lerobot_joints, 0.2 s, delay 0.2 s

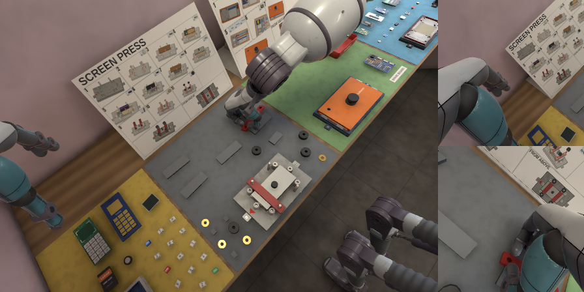R joints 137 16 -108 103 77 -70 82, 679 132 7, -29 -5 -96, 94 15 -30, 5, tips 24 39 133, 26 76 135, 9 54 86. L joints 20 107 31 89 113 -67 -10, 703 582 326, 0 0 -100, -95 30 0, 119, tips 21 14 152, 30 -130 154, 6 -130 154. Torso joints 284. Camera 395 442 648, 41 -26 -88, -68 -72 -10
{"right_j1.pos": 137.5, "right_j2.pos": 16.3, "right_j3.pos": -107.5, "right_j4.pos": 103.4, "right_j5.pos": 77.4, "right_j6.pos": -70.2, "right_j7.pos": 81.5, "right_grip.pos": 5, "right_thumb_x.pos": 24.0, "right_thumb_y.pos": 38.8, "right_thumb_z.pos": 133.0, "right_index_x.pos": 26.5, "right_index_y.pos": 75.5, "right_index_z.pos": 135.4, "right_middle_x.pos": 8.9, "right_middle_y.pos": 53.7, "right_middle_z.pos": 86.2, "left_j1.pos": 19.9, "left_j2.pos": 107.4, "left_j3.pos": 30.6, "left_j4.pos": 88.9, "left_j5.pos": 113.3, "left_j6.pos": -67.1, "left_j7.pos": -10.4, "left_grip.pos": 100, "left_thumb_x.pos": 21.4, "left_thumb_y.pos": 13.6, "left_thumb_z.pos": 151.9, "left_index_x.pos": 29.9, "left_index_y.pos": -129.6, "left_index_z.pos": 153.6, "left_middle_x.pos": 5.8, "left_middle_y.pos": -130.1, "left_middle_z.pos": 154.5, "t1.pos": 284.1}

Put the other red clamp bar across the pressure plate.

{"right_j1.pos": 137.3, "right_j2.pos": 15.9, "right_j3.pos": -107.5, "right_j4.pos": 102.8, "right_j5.pos": 77.5, "right_j6.pos": -70.5, "right_j7.pos": 82.1, "right_grip.pos": 0, "right_thumb_x.pos": 25.1, "right_thumb_y.pos": 47.4, "right_thumb_z.pos": 129.8, "right_index_x.pos": 27.6, "right_index_y.pos": 67.9, "right_index_z.pos": 132.0, "right_middle_x.pos": 8.9, "right_middle_y.pos": 53.7, "right_middle_z.pos": 80.3, "left_j1.pos": 19.8, "left_j2.pos": 107.4, "left_j3.pos": 30.6, "left_j4.pos": 88.9, "left_j5.pos": 113.3, "left_j6.pos": -67.0, "left_j7.pos": -10.4, "left_grip.pos": 100, "left_thumb_x.pos": 21.4, "left_thumb_y.pos": 13.5, "left_thumb_z.pos": 151.9, "left_index_x.pos": 29.9, "left_index_y.pos": -129.6, "left_index_z.pos": 153.6, "left_middle_x.pos": 5.8, "left_middle_y.pos": -130.1, "left_middle_z.pos": 154.5, "t1.pos": 284.0}
